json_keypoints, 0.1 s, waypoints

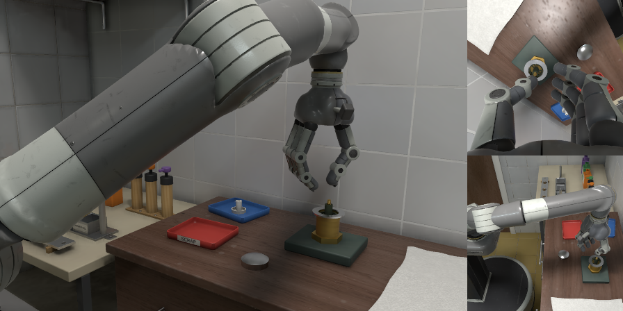R 653 -175 164, -1 1 -100, -70 71 1, 27, tips 0 -27 176, 30 24 178, 0 24 178, -30 24 178. Base. Camera -94 -497 369, 80 57 -20, 58 -81 1
{"arm": {"points": [654.6, -176.2, 284.3, 670.1, -191.9, 164.0, 636.9, -158.3, 164.6], "thumb": [0.0, -26.5, 175.9], "index": [30.3, 24.5, 178.4], "middle": [0.0, 24.0, 178.3], "ring": [-30.3, 24.4, 178.1]}, "base": [0.0, 0.0, 0.000]}

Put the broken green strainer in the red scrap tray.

{"arm": {"points": [671.7, -186.6, 278.3, 688.5, -203.7, 158.3, 654.8, -169.6, 158.3], "thumb": [0.0, -26.8, 176.1], "index": [30.3, 24.0, 178.4], "middle": [0.0, 23.8, 178.3], "ring": [-30.3, 24.1, 178.2]}, "base": [-0.3, 0.0, 0.000]}
